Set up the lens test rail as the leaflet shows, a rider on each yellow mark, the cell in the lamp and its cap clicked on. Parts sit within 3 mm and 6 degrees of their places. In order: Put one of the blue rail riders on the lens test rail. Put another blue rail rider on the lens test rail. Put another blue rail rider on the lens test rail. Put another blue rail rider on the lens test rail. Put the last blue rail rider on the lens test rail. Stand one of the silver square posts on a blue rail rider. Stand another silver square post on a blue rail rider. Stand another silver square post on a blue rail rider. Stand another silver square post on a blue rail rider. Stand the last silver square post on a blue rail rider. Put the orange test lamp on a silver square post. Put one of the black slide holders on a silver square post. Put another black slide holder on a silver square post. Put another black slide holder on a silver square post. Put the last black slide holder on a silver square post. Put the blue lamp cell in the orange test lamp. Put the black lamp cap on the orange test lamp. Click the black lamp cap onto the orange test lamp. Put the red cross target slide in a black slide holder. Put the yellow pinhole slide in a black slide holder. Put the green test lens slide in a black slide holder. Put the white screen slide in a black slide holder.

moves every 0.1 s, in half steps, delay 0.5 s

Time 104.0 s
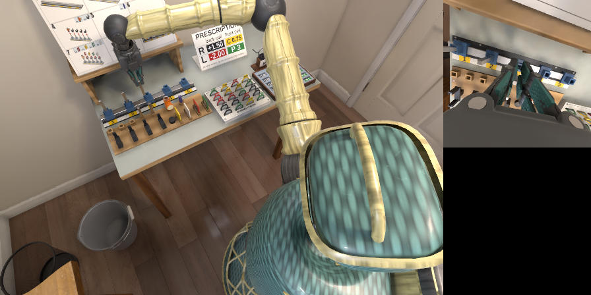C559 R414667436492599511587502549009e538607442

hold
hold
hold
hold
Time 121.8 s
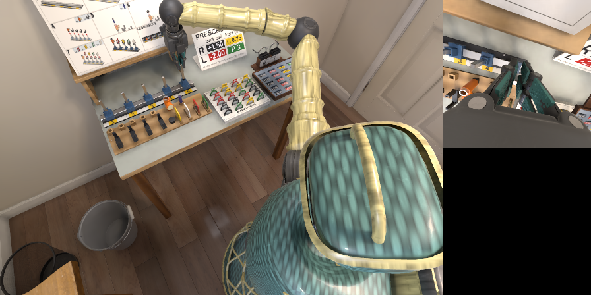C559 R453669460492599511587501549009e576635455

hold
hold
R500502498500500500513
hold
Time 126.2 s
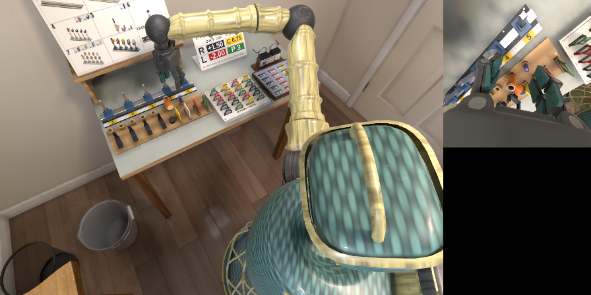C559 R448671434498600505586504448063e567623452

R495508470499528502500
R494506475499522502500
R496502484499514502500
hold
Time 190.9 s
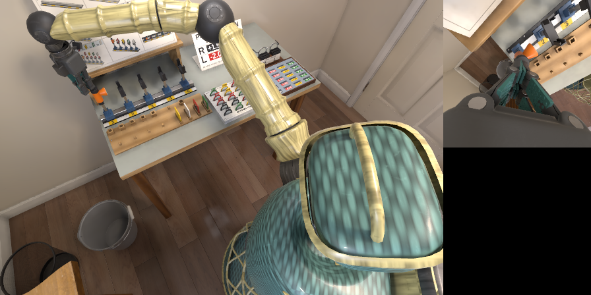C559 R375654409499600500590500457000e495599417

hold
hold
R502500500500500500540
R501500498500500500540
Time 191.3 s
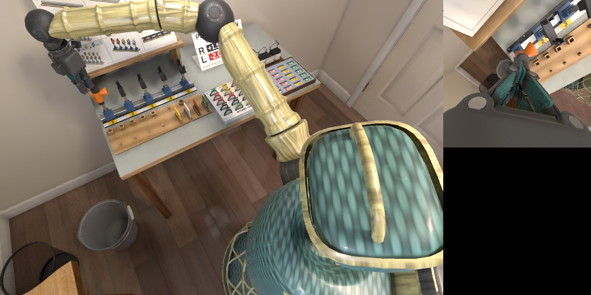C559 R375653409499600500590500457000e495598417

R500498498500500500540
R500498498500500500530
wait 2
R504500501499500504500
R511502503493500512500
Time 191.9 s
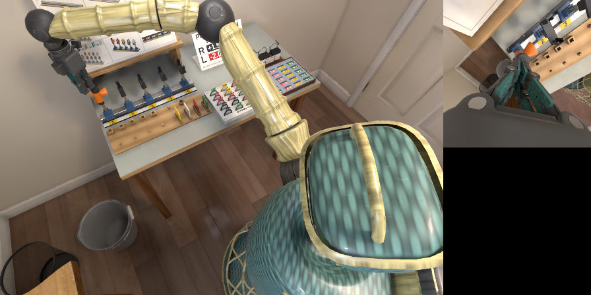C559 R375653409499600500590500457012e495598417

R514506507493500514500
R507514504496500507500
R500518498
R497514497
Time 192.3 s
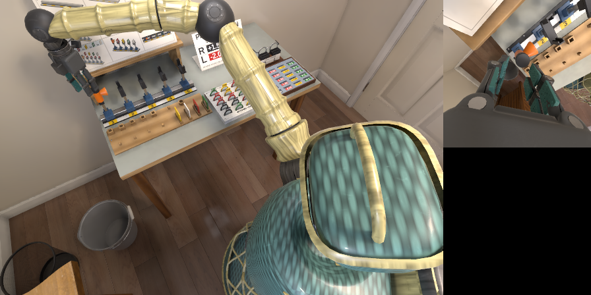C559 R375653409499600500590500457042e495598417

R500508500
hold
R500502498
R501500498500500500460
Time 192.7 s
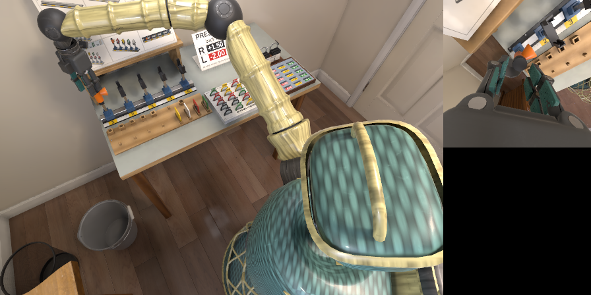C559 R377655410492600496590505457042e501600422

R501500498500500500460
R500498500500500500460
R500498498500500500472
R500498498
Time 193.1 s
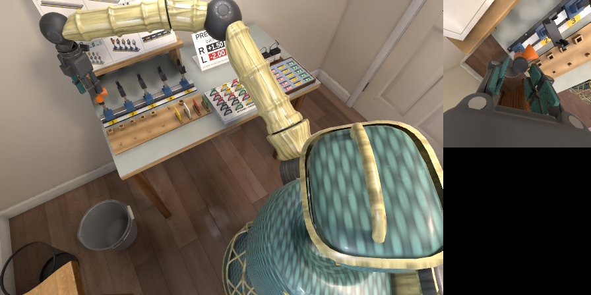C559 R377657410492600496590505457042e501601422

hold
hold
hold
R500496498
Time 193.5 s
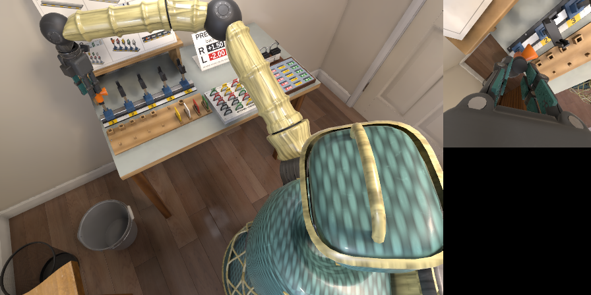C559 R377657410492600496590505457028e501601423

R500494498
R502492500
R502492500
hold
R500498498
hold
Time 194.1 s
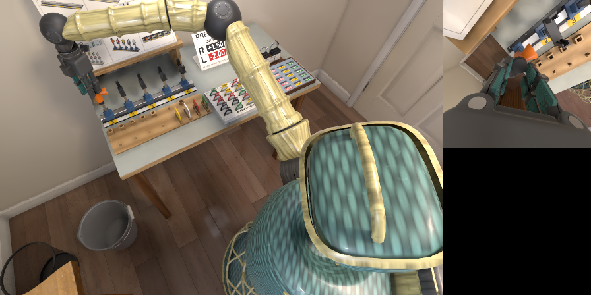C559 R376657410493600495590505457028e501601422

hold
R500502498
R500504498
R500506500
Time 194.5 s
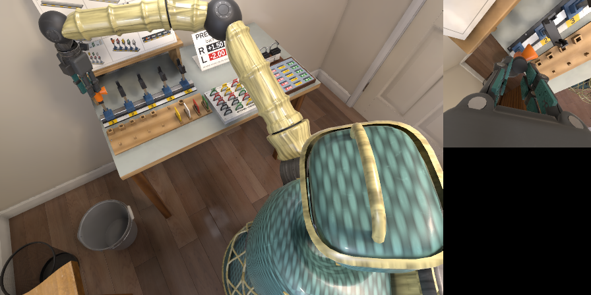C559 R377656410492600495590505457028e501600422

hold
hold
hold
R501500498500500502512
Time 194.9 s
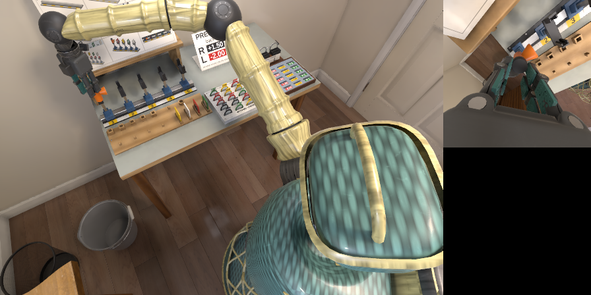C559 R376656410492600495590505457028e501601422

hold
hold
hold
hold
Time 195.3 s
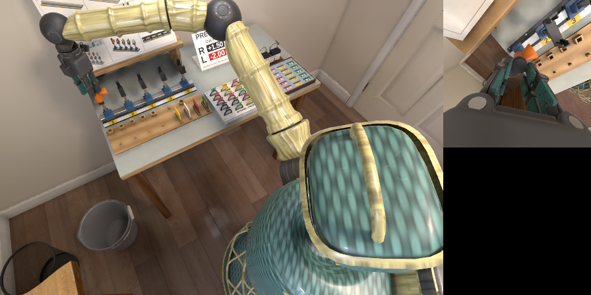C559 R376657410492600495590505457028e501601423

hold
R500486498
R504474499500500498497
R523462501501492498500
R548462503502484500495
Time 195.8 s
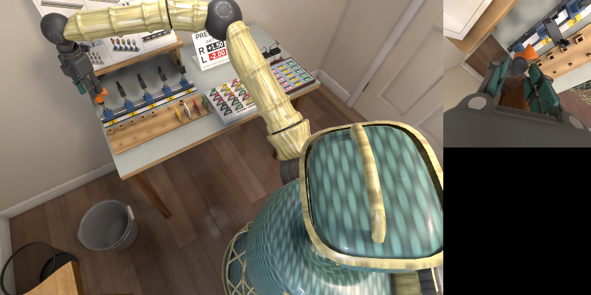C559 R377657410492600496590506457040e501601423

R578478506500480500500
R597500510500476498497e587500545
R603516510501472498500
R605522508501470496496
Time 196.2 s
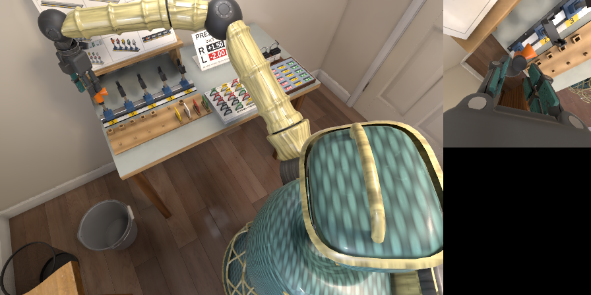C559 R377654410493600495590505458037e501600422

R603526508501470496500
R601530511501470496496
R601534509501468498500
R603534508501468498496
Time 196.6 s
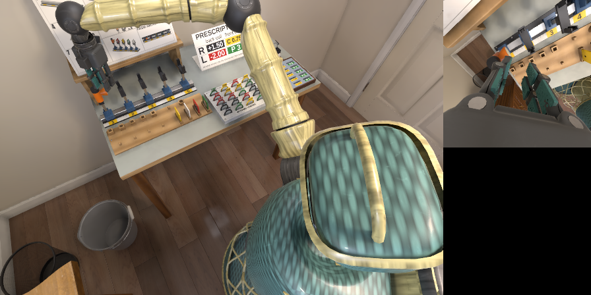C559 R395651412493600495596505473031e515599429

R601534509503468495500
R598538507503468495500
R598540507501468498500
R599540509501470498500
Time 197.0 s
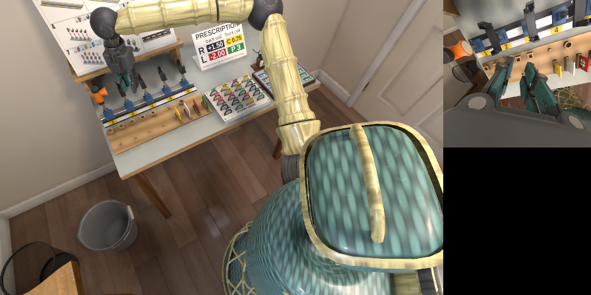C559 R416657414496600496600504495024e534604440

R599540509501472498500
R596540508503472497500
R592538507503474497500
R584536507501476498500
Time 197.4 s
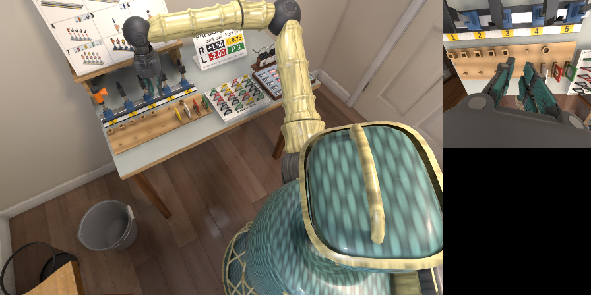C559 R438665416497600498598503519020e553615448

R561528504501484496500
R538518503501492498500
R516508500500496498500
R505502497500498498500
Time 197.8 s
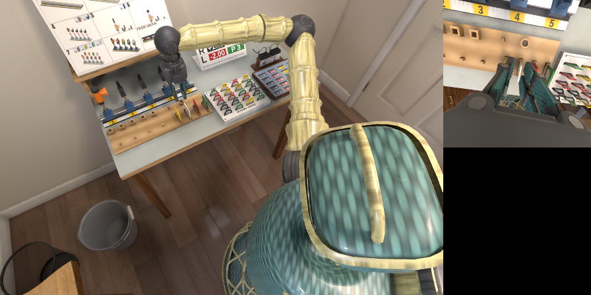C559 R459673418498600499592502539020e571633455

hold
R500500500
hold
hold
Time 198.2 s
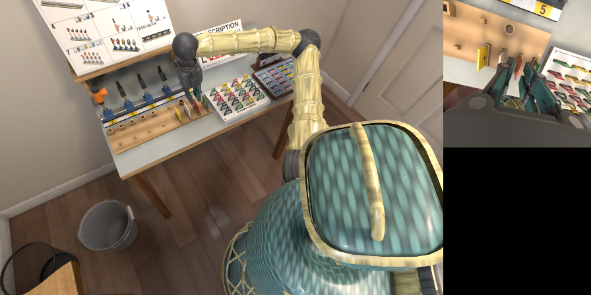C559 R470679420498600500587501549020e582648456

hold
R502512500
R502524500
R500532500
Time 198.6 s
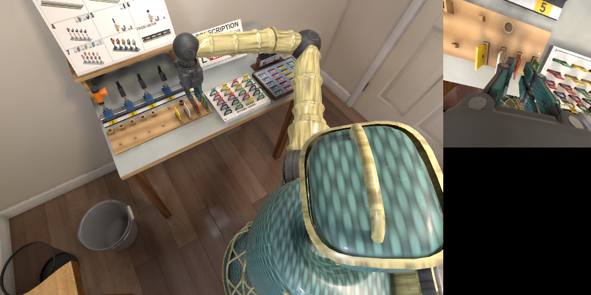C559 R471679420499600500587501549020e583649457

R500530498
R501522498
R502510500
R500504500
hold
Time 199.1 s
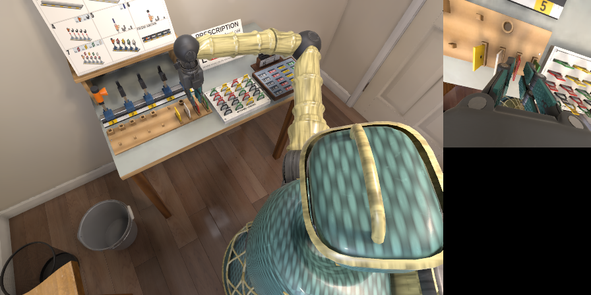C559 R471681420499600500587501549020e583650457

hold
R500498498500500500480
hold
hold
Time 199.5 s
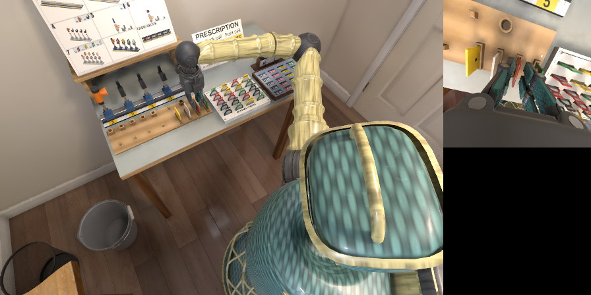C559 R471686420499600500587501549020e584652457

hold
hold
hold
R500488498
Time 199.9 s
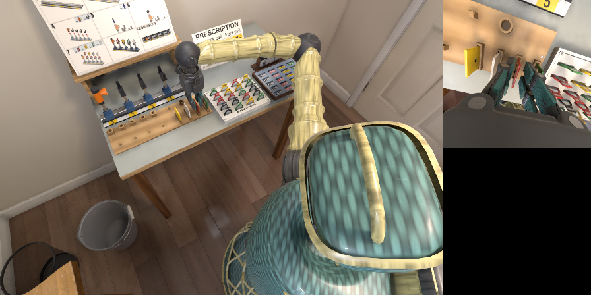C559 R471686420499600500587501549019e584652457

R500474498
R500464498
R498458499
R481442498
R460428497
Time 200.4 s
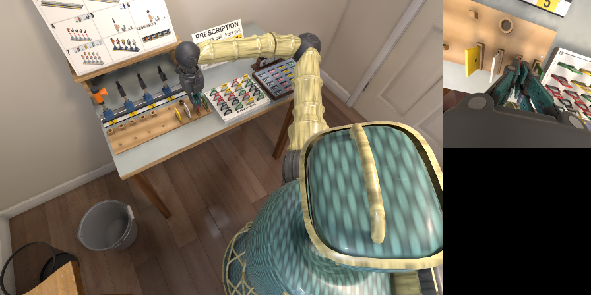C559 R471686420499600500587501549003e584652457

R433428494
R414438492
R402448495
R397456498
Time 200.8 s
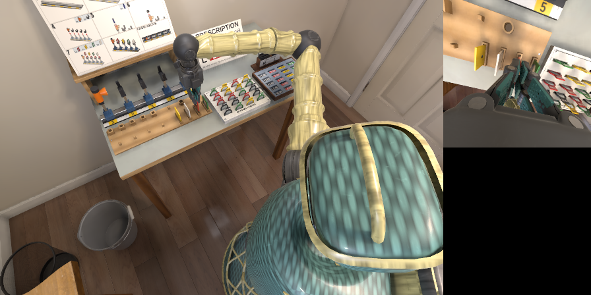C559 R470678420499600500587501549003e583649457

R395464499
R392468497
R393470499
R393472501
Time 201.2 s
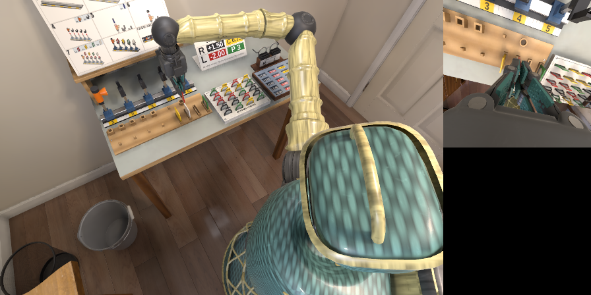C559 R455663419500600500587500549003e571630454

R392476505
R391478510
R397482515
R406484521
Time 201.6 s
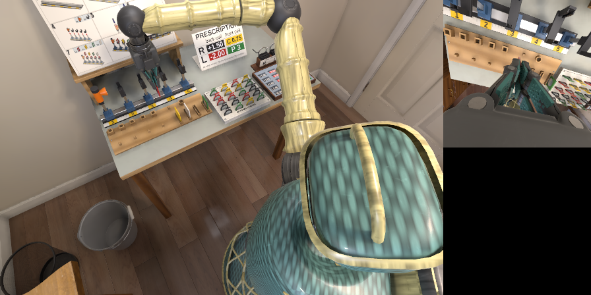C559 R432656418500600499587500549003e551612447

R433492522
R464498521
R487498515
R495498505
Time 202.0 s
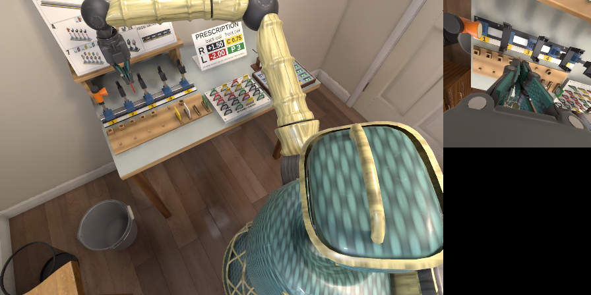C559 R409650420500600499587500549003e530603438

hold
hold
hold
hold
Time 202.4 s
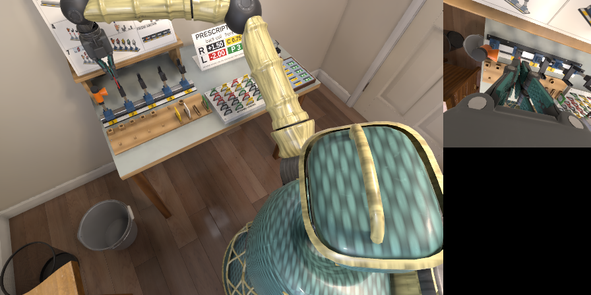C559 R396649424500600499587501549003e517602432

hold
R502506501
R503512503
R503518503
R502520500
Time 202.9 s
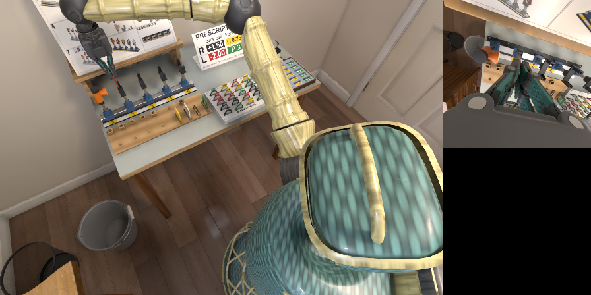C559 R396649424499600500587501549003e516602432

R501522498
R500524498
R498524500
R500524500
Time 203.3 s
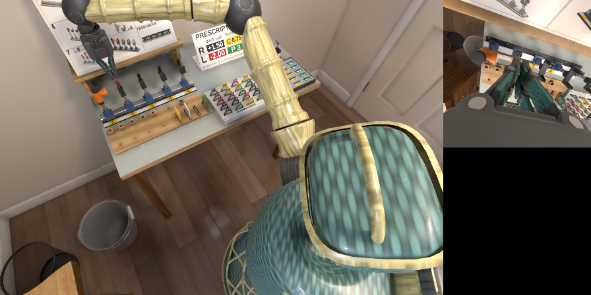C559 R396650425499600500587501549003e517602432

R500518498
R500512498
hold
R501500498
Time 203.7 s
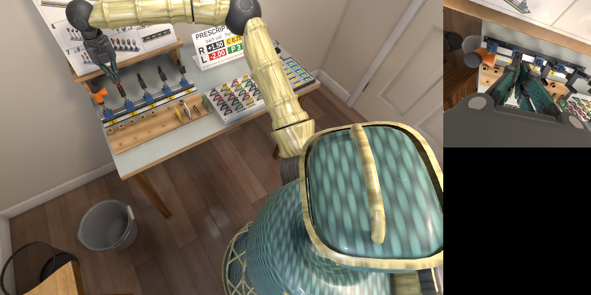C559 R396655425499600500587501549003e517604433

hold
hold
R500498498500500500510
hold
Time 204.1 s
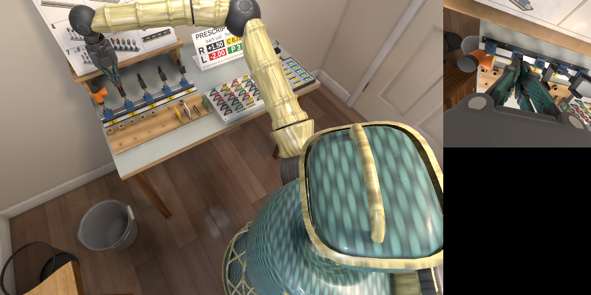C559 R396659425499600500587501549003e517605434

hold
hold
hold
hold
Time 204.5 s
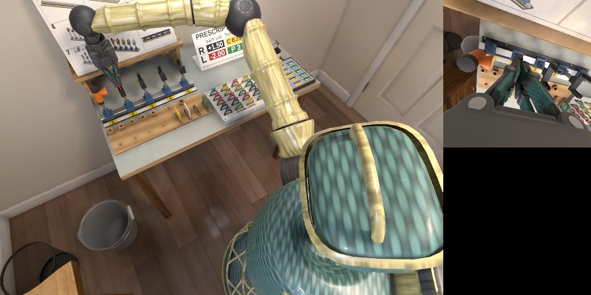C559 R396659425499600500587501549003e517606434

R500488500
R500478500
R501476498
R503480497
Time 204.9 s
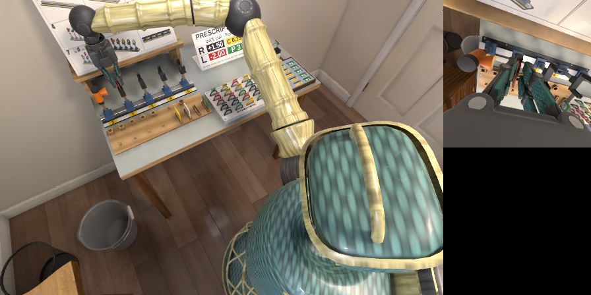C559 R396659425499600500587501549016e517605434

R521480493
R544478487
R573492478
R590512472500500500503
R598530472
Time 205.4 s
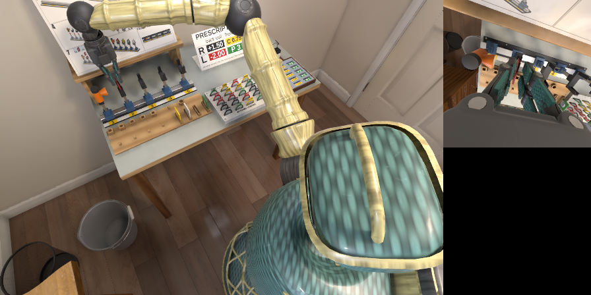C559 R396656425499600500587501549016e517604433

R596536473500500500503
R596542471
R594546471
R592550474
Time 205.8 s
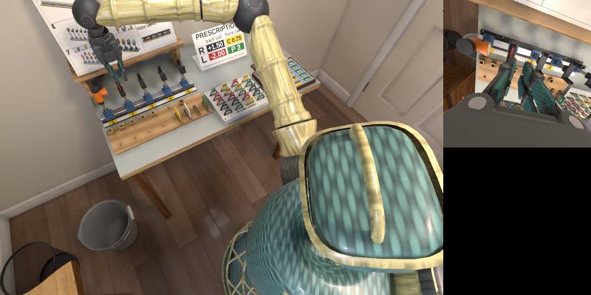C559 R405652422499600500587501549016e525604436

R589552475
R582554474
R572554476
R550544484
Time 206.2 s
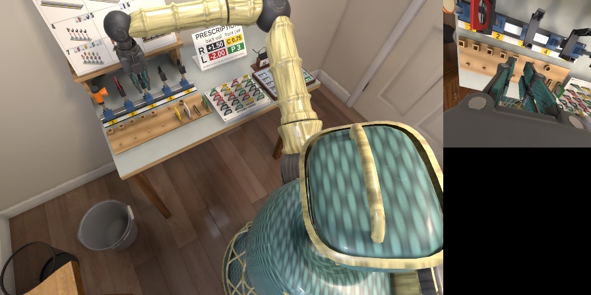C559 R426660416498600501587502549019e544610445

R527532492
R509518496
hold
hold
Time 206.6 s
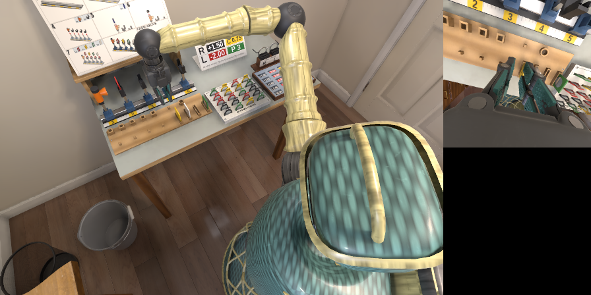C559 R445671411498600501587502549019e560621451

hold
hold
R500510498498500499500
R500522498
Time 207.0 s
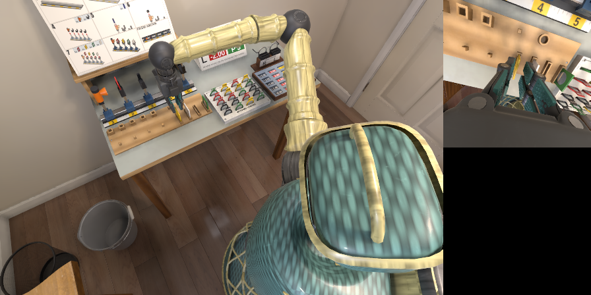C559 R452679409498600500587501549019e565628453

R498530500
R500530500
R500522498
R500512498
hold
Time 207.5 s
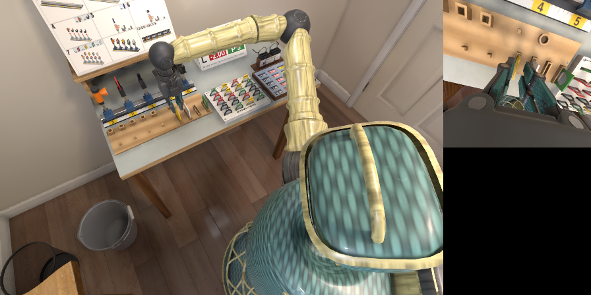C559 R452679409499600499587501549019e565628453

hold
R501498498500500500481
hold
hold
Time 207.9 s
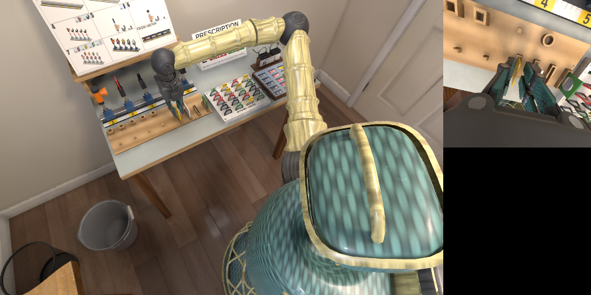C559 R452686409499600499587501549019e565629454

hold
hold
hold
R500488500
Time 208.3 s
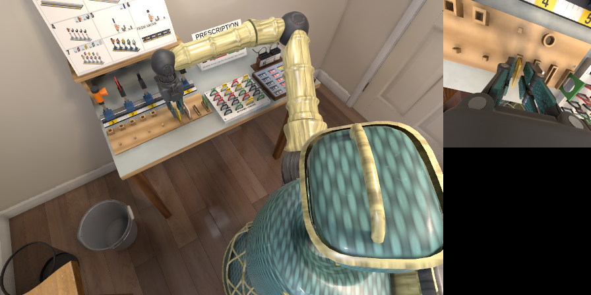C559 R452686409499600499587501549018e565630454

R500476500
R500464498
R498456499
R489438507
R477422516
